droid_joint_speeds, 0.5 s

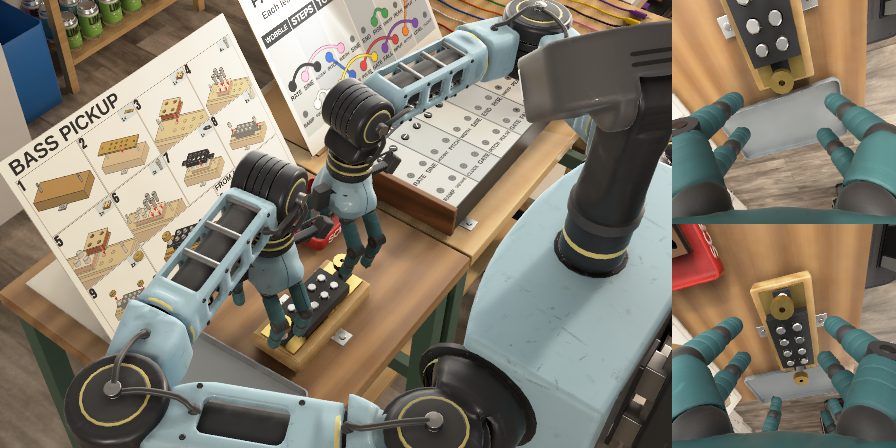R joints 86 39 -85 118 -92 85 92, 396 -63 113, 3 14 -99, -98 22 0, 70, tips 19 -43 131, 19 43 131, -19 41 131, -19 -41 131. L joints 87 34 -86 115 -93 96 -116, 398 80 111, 2 5 -100, -96 30 0, 69, tips 19 43 131, 19 -43 131, -19 -41 131, -19 41 131. Torso joints 638. Base. Camera -73 584 1016, 40 -55 -73, -80 -60 1

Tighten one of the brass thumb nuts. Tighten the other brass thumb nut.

[0.05, 0.65, 0.21, 0.55, 0.27, 0.12, -0.08, 0.37, 0.000, 0.000, 0.000, 0.000, 0.000, 0.000, 0.000, 0.000, 0.000, 0.000, 0.000, 0.000, 0.06, 0.63, 0.20, 0.60, 0.24, 0.12, -0.02, 0.37, 0.000, 0.000, 0.000, 0.000, 0.000, 0.000, 0.000, 0.000, 0.000, 0.000, 0.002, 0.000, 0.000, 0.000, 0.000, 0.000]
